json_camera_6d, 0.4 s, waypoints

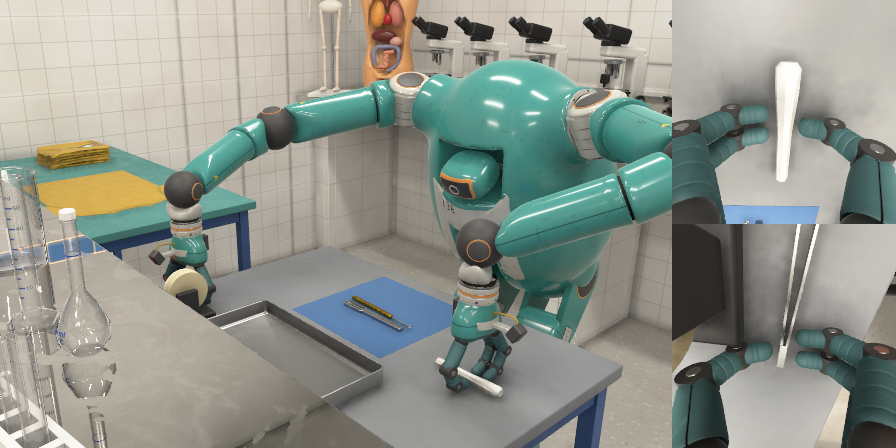R -289 158 1305, 0 95 30, -76 -19 61, 20, tips 0 -19 129, 12 18 130, -12 18 130. L 213 250 1014, 1 95 31, -79 20 -58, 26, tips 0 22 129, 12 -21 130, -12 -21 130. Base. Camera 556, -1 -95 -31
{"right": {"position": [-0.289, 0.158, 1.305], "rotation": [-0.644, 0.235, -0.727, -0.765, -0.193, 0.615], "gripper": 0.020, "thumb": [0.000, -0.019, 0.129], "index": [0.012, 0.018, 0.130], "middle": [-0.012, 0.018, 0.130]}, "left": {"position": [0.213, 0.250, 1.014], "rotation": [0.618, 0.239, -0.749, -0.786, 0.202, -0.584], "gripper": 0.026, "thumb": [0.000, 0.022, 0.129], "index": [0.012, -0.021, 0.130], "middle": [-0.012, -0.021, 0.130]}, "base": [0.000, 0.000, 0.000]}

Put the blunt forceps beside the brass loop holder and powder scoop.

{"right": {"position": [-0.289, 0.159, 1.306], "rotation": [-0.645, 0.239, -0.726, -0.764, -0.192, 0.616], "gripper": 0.010, "thumb": [0.000, -0.015, 0.129], "index": [0.012, 0.012, 0.130], "middle": [-0.012, 0.012, 0.131]}, "left": {"position": [0.213, 0.251, 1.014], "rotation": [0.618, 0.238, -0.749, -0.786, 0.205, -0.583], "gripper": 0.016, "thumb": [0.000, 0.019, 0.129], "index": [0.012, -0.014, 0.130], "middle": [-0.012, -0.014, 0.130]}, "base": [0.000, 0.000, 0.000]}
